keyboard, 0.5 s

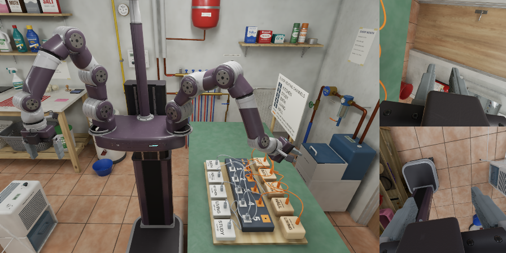R -555 505 674, 0 100 0, -100 0 -1, 94. L 457 540 728, 85 48 22, 48 -88 4, 27. Base. Camera 823, 1 48 88, 100 -1 0

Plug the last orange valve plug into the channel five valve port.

L> d11 r2 w53 k13 q27 l11
